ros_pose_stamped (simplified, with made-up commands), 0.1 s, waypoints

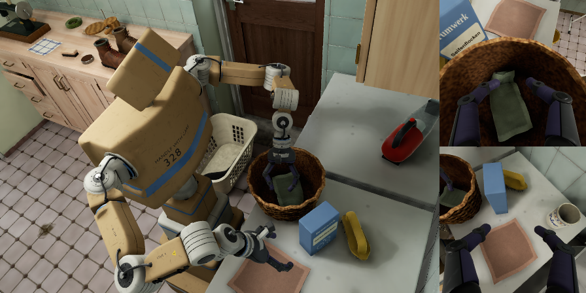R 529 -191 212, 40 47 -79, 77 -64 0, 78, tips 0 -48 146, 0 47 147. L 429 58 125, 15 -54 -83, -96 -28 1, 46, tips 0 31 146, 0 -31 146. Camera 727 -561 1139, -43 52 -74, 87 46 -18
right_pose: {position: {x: 0.5294, y: -0.1909, z: 0.2123}, orientation: {x: -0.857, y: -0.399, z: -0.295, w: 0.138}}
right_gripper: {position: 0.0783}
right_thumb: {thumb_x: 0.0000, thumb_y: -0.0476, thumb_z: 0.1459}
right_index: {index_x: 0.0000, index_y: 0.0473, index_z: 0.1468}
left_pose: {position: {x: 0.4285, y: 0.0577, z: 0.1251}, orientation: {x: 0.764, y: -0.574, z: 0.234, w: 0.180}}
left_gripper: {position: 0.0457}
left_thumb: {thumb_x: 0.0000, thumb_y: 0.0315, thumb_z: 0.1458}
left_index: {index_x: 0.0000, index_y: -0.0308, index_z: 0.1463}

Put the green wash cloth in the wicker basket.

right_pose: {position: {x: 0.5295, y: -0.1919, z: 0.2120}, orientation: {x: -0.857, y: -0.400, z: -0.293, w: 0.139}}
right_gripper: {position: 0.0786}
right_thumb: {thumb_x: 0.0000, thumb_y: -0.0485, thumb_z: 0.1459}
right_index: {index_x: 0.0000, index_y: 0.0471, index_z: 0.1469}
left_pose: {position: {x: 0.4348, y: 0.0310, z: 0.1008}, orientation: {x: 0.781, y: -0.583, z: 0.179, w: 0.135}}
left_gripper: {position: 0.0456}
left_thumb: {thumb_x: 0.0000, thumb_y: 0.0313, thumb_z: 0.1458}
